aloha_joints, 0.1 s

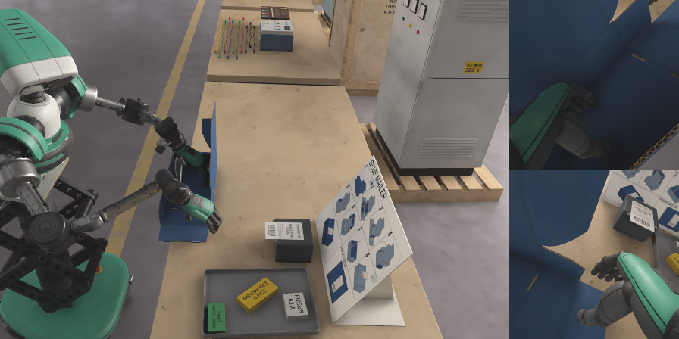R joints 62 48 -43 92 59 -74 40, 613 -230 43, -9 27 -96, 99 -6 -11, 65, tips 15 7 125, 21 86 126, 4 87 125, -13 89 121, -27 91 109. L joints 68 26 -60 100 37 -84 47, 557 20 19, -5 1 -100, -97 22 5, 66, tips 15 -6 125, 22 -87 125, 4 -87 125, -12 -89 121, -27 -91 109. Torso joints 204. Base. Camera 745 -1350 1012, 2 83 -56, 100 0 4
[1.182, 0.449, -1.053, 1.746, 0.654, -1.470, 0.817, 0.69, 0.015, -0.006, 0.125, 0.022, -0.087, 0.125, 0.004, -0.087, 0.125, -0.012, -0.089, 0.121, -0.027, -0.091, 0.109, 1.083, 0.842, -0.746, 1.611, 1.024, -1.283, 0.690, 0.68, 0.015, 0.007, 0.125, 0.021, 0.086, 0.126, 0.004, 0.087, 0.125, -0.013, 0.089, 0.121, -0.027, 0.091, 0.109, 0.204, 0.000, 0.000, 0.000]

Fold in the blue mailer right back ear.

[1.170, 0.442, -1.060, 1.722, 0.659, -1.460, 0.811, 0.72, 0.015, -0.005, 0.125, 0.021, -0.091, 0.125, 0.004, -0.090, 0.126, -0.012, -0.089, 0.121, -0.027, -0.091, 0.109, 1.025, 0.837, -0.629, 1.519, 1.220, -1.211, 0.692, 0.75, 0.015, 0.003, 0.125, 0.021, 0.091, 0.126, 0.004, 0.091, 0.125, -0.013, 0.091, 0.121, -0.027, 0.093, 0.108, 0.203, 0.000, 0.000, 0.000]
